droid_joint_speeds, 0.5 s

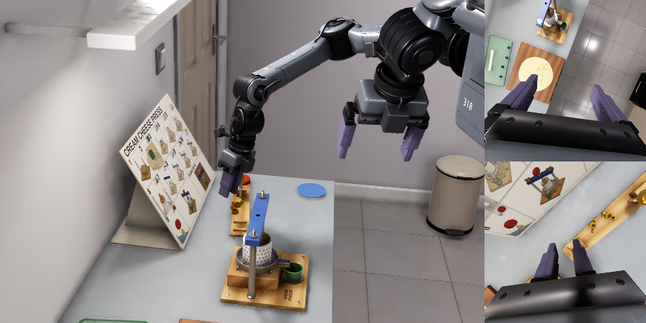R joints 70 59 -93 84 -58 -14 -23, 531 -422 115, 22 -3 -98, -70 -70 -14, 28. L joints 133 56 -101 125 -73 39 -107, 379 173 504, 1 -35 -94, -99 9 -4, 94. Torso joints 586. Base. Camera 729 1018 907, -14 -89 -44, -99 15 3

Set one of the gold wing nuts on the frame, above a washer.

[-0.09, -0.17, 0.00, -0.64, -0.23, 0.37, 0.11, 0.73, 0.00, 0.00, 0.00, 0.00, 0.00, 0.00, 0.00, 0.00, 0.000, 0.000, 0.000, 0.000]
